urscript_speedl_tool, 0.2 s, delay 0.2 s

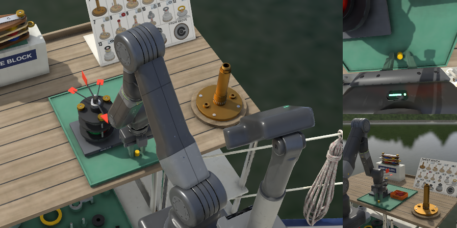R -16 1552 1164, 0 100 0, 89 0 45, 32. Base. Camera 1580, 5 76 65, 100 -6 0

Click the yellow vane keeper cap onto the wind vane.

speedl(in_tool([0.000, 0.000, 0.000, 0.00, -0.01, 0.00]), a=5)
rq_move(254)
set_base([0.000, 0.000, 0.00])
